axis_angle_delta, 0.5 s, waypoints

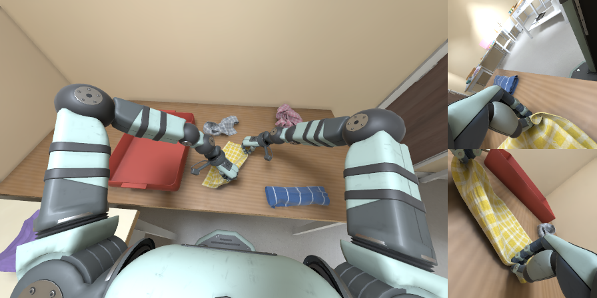R 550 -69 17, 2 7 -100, 36 93 7, 0, tips 12 31 105, 20 40 105, 7 41 105, -8 36 47. L 374 10 63, 1 0 -100, 33 94 0, 0, tips 11 -27 104, 16 -38 104, 4 -37 104, -9 -36 47. Base. Head 5 55. Camera 127 6 638, 57 5 -82, 9 -100 0

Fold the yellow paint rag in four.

right position: 0.1 0.3 2.4; rotation: -0.64 0.01 0.77 1.8; thumb: 0.2 2.1 -0.9; index: -0.3 -0.8 -0.4; middle: -0.2 -0.8 -0.5; ring: 0.0 0.0 0.0
left position: 0.0 0.0 0.0; thumb: 0.4 -1.8 -0.7; index: 0.0 0.9 -0.5; middle: 0.1 0.6 -0.4; ring: 0.0 0.0 0.0
base: 0.0 0.0 0.0
